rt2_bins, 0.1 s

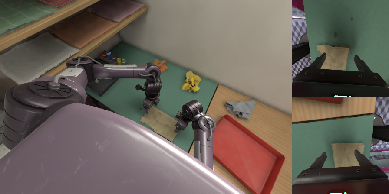R 398 -4 78, 1 0 -100, -100 -1 -1, 92. L 398 202 79, 0 0 -100, 100 0 0, 92. Base. Head 35 59. Camera 110 40 749, 42 29 -86, 57 -82 0

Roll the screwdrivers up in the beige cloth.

0 128 128 128 128 128 128 42 128 128 128 128 128 128 42 128 128 128 128 128
